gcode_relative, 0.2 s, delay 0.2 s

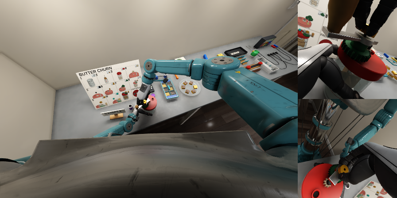R 368 12 196, 0 -1 -100, -79 61 0, 20, tips 14 28 125, 24 62 126, 6 63 125. L 393 -12 78, 30 -88 -37, -95 -32 0, 96, tips 16 27 114, 21 -120 115, 4 -121 116. Base. Head -3 61. Camera 79 -3 742, 49 -2 -87, -5 -100 0

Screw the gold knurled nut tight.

T1 G91 G1 X0.0 Y0.0 Z0.0 A0.0 B0.0 C0.0 S5.0
T1 M100 (thumb) -0.9 0.1 -0.7
T1 M100 (middle) 0.4 1.1 0.7
T2 M100 (thumb) 0.0 -2.0 1.0
T2 M100 (index) 0.0 3.0 2.0
T2 M100 (middle) 0.0 3.2 2.4
